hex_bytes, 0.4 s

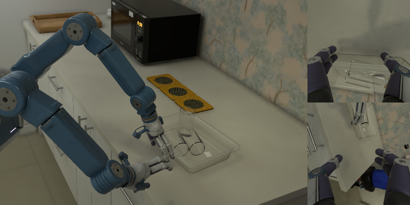R 53 768 961, 57 48 67, 60 -80 6, 80, tips 0 -49 146, 12 48 147, -12 48 147. L 77 850 1219, 33 94 6, -47 11 87, 107, tips 0 63 145, 12 -61 146, -12 -61 147. Camera 892, 3 47 88, 100 -6 0

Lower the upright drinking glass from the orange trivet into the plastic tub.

8008008008008008005D580080080080080080080080080074985183E7EB7F281128E800800800800800800800800800
